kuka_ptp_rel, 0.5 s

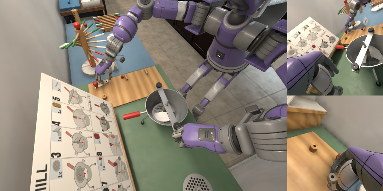R joints 130 51 -116 76 -107 42 -135, 670 -335 839, 0 0 -100, 99 -12 0, 31, tips 15 24 125, 24 70 126, 6 70 125, -10 40 66. L joints 130 45 -82 67 111 -73 -35, 634 220 1008, 0 0 -100, -55 84 0, 35, tips 15 -22 124, 23 -72 126, 6 -71 125, -10 -40 66. Torso joints 337. Base. Camera 823 220 1448, -35 -44 -83, -78 63 0

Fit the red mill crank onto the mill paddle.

R: PTP_REL {A1 -1.01, A2 -0.27, A3 -0.10, A4 -0.46, A5 -0.60, A6 -0.90, A7 0.51}
R: GRIP(26.5)
R: SET_thumb({thumb_x 0.5, thumb_y 3.4, thumb_z -0.3})
R: SET_index({index_x -1.0, index_y -4.8, index_z 0.7})
R: SET_middle({middle_x 0.0, middle_y -2.9, middle_z 0.0})
L: PTP_REL {A1 -0.01, A2 -0.08, A3 -0.01, A4 -0.11, A5 0.00, A6 -0.01, A7 -0.03}
L: GRIP(34.7)
